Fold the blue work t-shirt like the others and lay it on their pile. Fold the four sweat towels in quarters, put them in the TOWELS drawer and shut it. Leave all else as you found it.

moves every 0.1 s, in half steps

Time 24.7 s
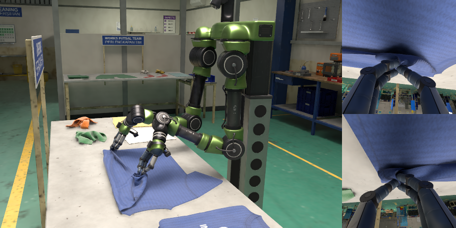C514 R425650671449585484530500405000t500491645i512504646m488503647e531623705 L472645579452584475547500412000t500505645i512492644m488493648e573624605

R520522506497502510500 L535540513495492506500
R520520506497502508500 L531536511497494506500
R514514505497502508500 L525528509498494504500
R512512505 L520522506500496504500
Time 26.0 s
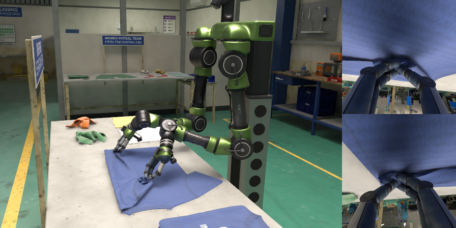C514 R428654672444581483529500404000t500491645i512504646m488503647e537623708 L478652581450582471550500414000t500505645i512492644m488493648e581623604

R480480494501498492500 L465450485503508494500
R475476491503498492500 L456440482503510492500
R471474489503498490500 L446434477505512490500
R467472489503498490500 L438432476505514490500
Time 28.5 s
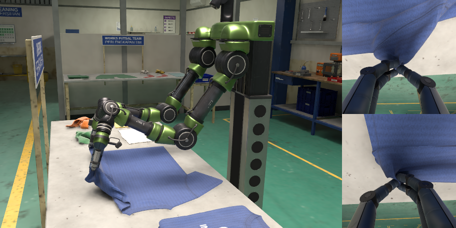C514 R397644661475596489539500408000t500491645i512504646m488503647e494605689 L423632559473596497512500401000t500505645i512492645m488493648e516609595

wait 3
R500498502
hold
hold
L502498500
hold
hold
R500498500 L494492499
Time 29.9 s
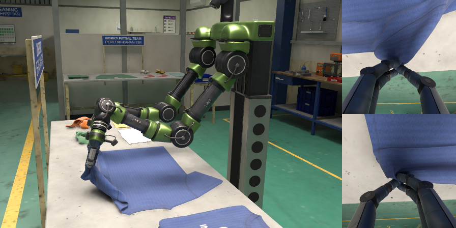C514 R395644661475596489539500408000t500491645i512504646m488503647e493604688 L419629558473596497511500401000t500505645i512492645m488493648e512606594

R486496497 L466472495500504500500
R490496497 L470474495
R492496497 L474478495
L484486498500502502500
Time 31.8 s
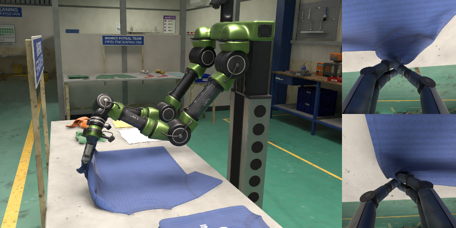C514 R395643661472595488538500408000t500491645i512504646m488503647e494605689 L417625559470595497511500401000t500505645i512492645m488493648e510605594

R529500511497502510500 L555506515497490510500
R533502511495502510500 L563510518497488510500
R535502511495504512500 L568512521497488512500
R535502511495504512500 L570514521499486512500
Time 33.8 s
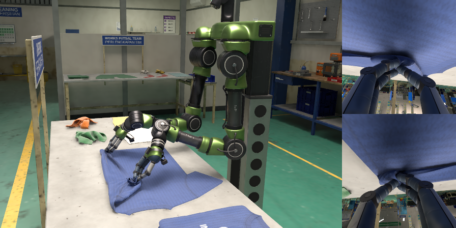C514 R417653669440578481530500405000t500491645i512504646m488503647e530622705 L468650574446578469549500413000t500505645i512492644m488493648e574624605

R510510505498502504500 L521526508
L514514505
hold
hold
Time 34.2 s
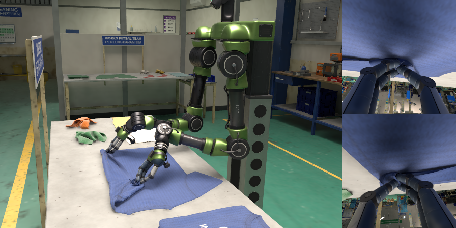C514 R418654669439577481529500404000t500491645i512504646m488503647e532623706 L471653575445577467551500414000t500505645i512492644m488493648e578623605

hold
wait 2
R504500504t500525486i500482490m500481489 L504500502t500478486i500512494m500522488
Rt500511493i500495496m500494495 Lt500491494i500502498m500509494
R503498506t500490499i500515500m500515499 L506500503t500514500i500486502m500488499
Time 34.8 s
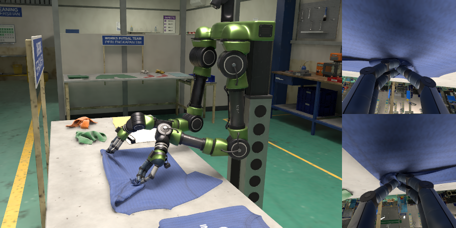C514 R419654670439577481529500404000t500491644i512505646m488504646e532623706 L471654575445577468551500414000t500505644i512491644m488492647e578623605

R503498506t500477501i500520501m500521500 L506498503t500524501i500478502m500481499
R503498506t500474502i500525501m500524501 Lt500529502i500477502m500476500
R503498506t500482502i500520501m500520501 L506498503t500520501i500486501
R503496506t500494500i500515500m500511500 Lt500508500i500494500m500491500
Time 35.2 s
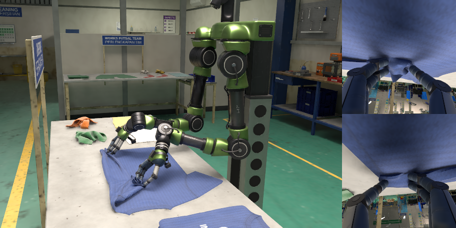C514 R419654671439577481529499404044t500468646i512529647m488529647e533623707 L472654575445577468551500414046t500532646i512469647m488470647e578623605

R505496507i500505500 L508498503i500499500
R511494509m500501500 L512494503
R519490514i500498500 L522488506
R532482519 L531480511
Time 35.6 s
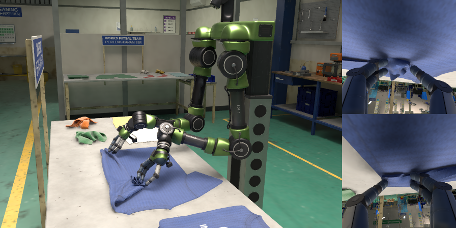C514 R421653673439577481529499404047t500468646i512532647m488531647e534623708 L474652576445577468551500414047t500533645i512469647m488469647e580623604

R546472523 L541472514
R560460524 L545460516500498502500
R568450525 L545450514
R572442525 L539442514
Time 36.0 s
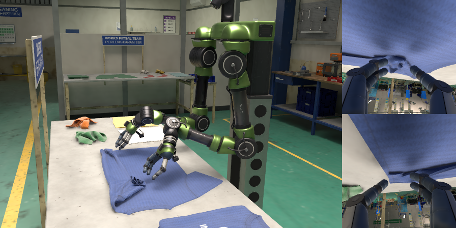C514 R431646677439577481529499404046t500468646i512531647m488531647e542624712 L481645578445577467552500414047t500533645i512469647m488469647e586622603

R570440523 L533442511
R558446520 L523448508
R545458514 L518458506
R527474511 L510472503
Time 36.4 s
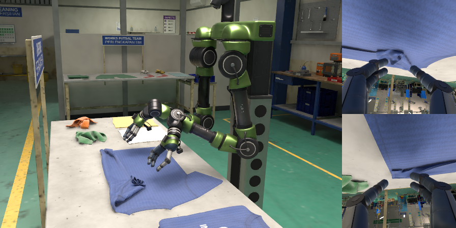C514 R441638680439577481529500404046t500468645i512531647m488531647e549624716 L485637580445577467552500414047t500533645i512469647m488469647e588621602

hold
hold
hold
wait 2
R486498495502500496500t500505500i500495500m500495500 L488500495500502496500t500492500i500508500m500508500
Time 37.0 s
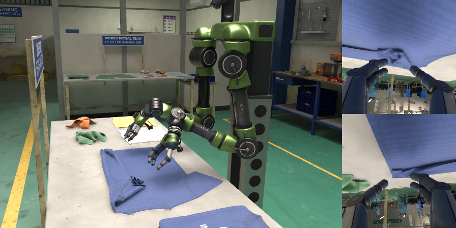C514 R441637680439577481529500404046t500468645i512531647m488531647e549624716 L485636580445577467552500414047t500533645i512469647m488469647e587621602

R471500491503500492500 L475500489503506492500t500488500i500512500m500512500
R449500485505498486500t500505500i500495500m500495500 L455500484505508486500t500488500i500512500m500512500
R435504482506498480500t500505500i500495500m500495500 L442502480508510483500t500496499i500503499m500503499
R424506478508498477500t500506498i500495499m500495499 L428504475510512479500t500488496i500509497m500509497
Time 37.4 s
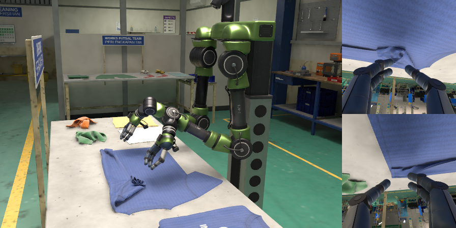C514 R434637678445581483530500405035t500474645i512526647m488526647e540624711 L479636578449581471548499412025t500521645i512480647m488480646e579623604

R416510476509498473500t500502500i500497500m500497500 L422504472512514477500t500497499i500503499m500502499
R416512476509496471500t500506499i500495499m500495499 L421506470512516477500t500490497i500508498m500508498
R418514476509496471500t500499501i500501500m500501500 L425508470512516475500t500504502i500499502m500499502
R424516478511498471500i500501500m500501500 L426512473512514475500t500498500i500501500m500501500
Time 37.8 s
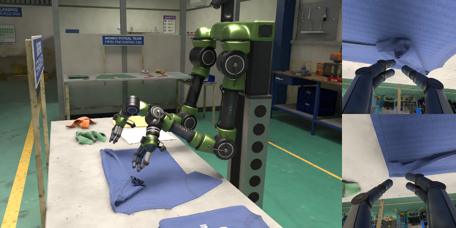C514 R420640674460590486531500405026t500479645i512521646m488521646e520620701 L465638573459590482540500408012t500514643i512485645m488485645e559624605

R426518479511498471500 L428514475511512475500t500505503i500497502m500497502
R428522479511498471500 L428522475510508477500i500498501
R432526479509500471500 L430528477508506477500
R447530485509500473500 L444534480508504479500t500502500
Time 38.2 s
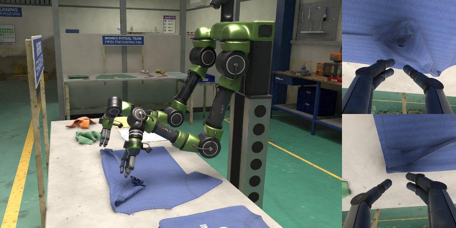C514 R407644670477597492532500405030t500476645i512523646m488523646e502611693 L453642569473596490534500406019t500518646i512483647m488482647e542621602

R465534491508500477500 L463538488506504482500
R484534496 L484540496505504488500
R498532500 L500538500
R506528503 L508532503
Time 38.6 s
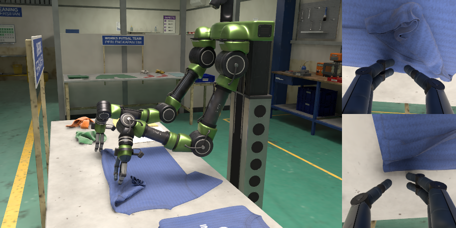C514 R403651669487599496532500405030t500476645i512523646m488523646e494606690 L448649567481598494532500405020t500519645i512483647m488482647e535619600

R510524503 L512526505
R510514503 L514518505
R510506503 L516508506498500502500
R512500505 L518502506
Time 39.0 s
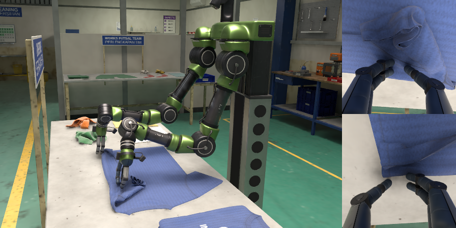C514 R404654669487599496532500405030t500476645i512523646m488523646e496607691 L450653568481598494532500405020t500519645i512483647m488482647e538620601

R518500506 L521498508498498504500
R521500508i500500501 L527498509500498504500
R523500508 L531500511500498504500
R525498509 L535498511500498504500
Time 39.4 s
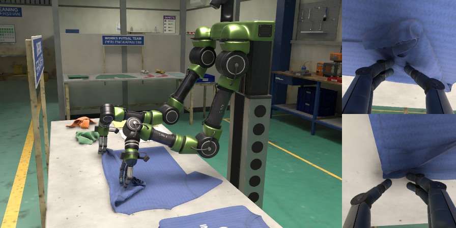C514 R407654671487599496532500405030t500476645i512523647m488523646e498609692 L454653569479597493533500406020t500519645i512483647m488482647e543621602

R527500509 L539500514498498504500
R531500511 L541500514497498506500
R531500511 L543500514497498506500
R533500511 L545500512497498506500
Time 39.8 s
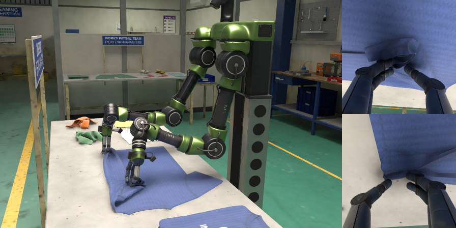C514 R412654672487599496532500405030t500476645i512523647m488523646e503612694 L460653571476597491534500406020t500519645i512482647m488482647e551623603

R531500511 L545498512
R531500511 L543498512497498506500
R531500511 L543498514
R531500511 L545500514497498506500
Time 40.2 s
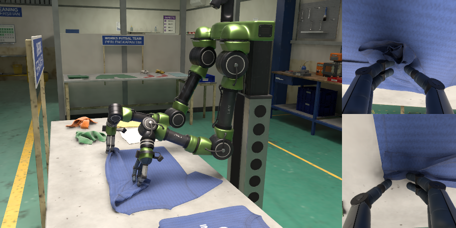C514 R417654674486599496532500405030t500476645i512523647m488523646e507614696 L468653573473596490535500406020t500519645i512482647m488482647e559624604

R533500511 L545500514497498506500
R533500511498500502500 L545500512497498508500
R533500511498500504500i500500499 L543500512497498508500
R531500511497500506500 L543498512497496510500
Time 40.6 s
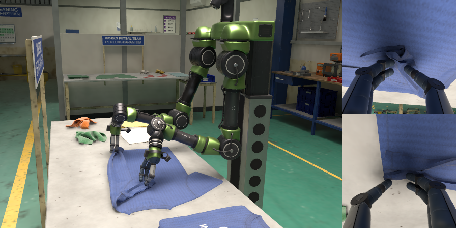C514 R422655676486599495532500405030t500476645i512523647m488523646e512617698 L475653576469594488536500407020t500519645i512482647m488482647e569624605

R531500511497500506500 L543498514497496510500
R531500511497500506500 L545498512497498510500
R531500511499500506500 L545500512497498508500
R531500511499500506500 L545498512495498508500
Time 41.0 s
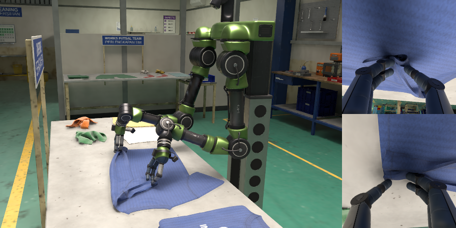C514 R427655677482598494532500405030t500476645i512523646m488523646e519619701 L482653578464592485538500408020t500519645i512482647m488482647e579623606

R531500511i500501501 L541498512495498508500
R529500511498500504500 L539498510497498508500
R527500511498500504500 L535498509497498508500
R523500508498500504500 L531500509497498506500
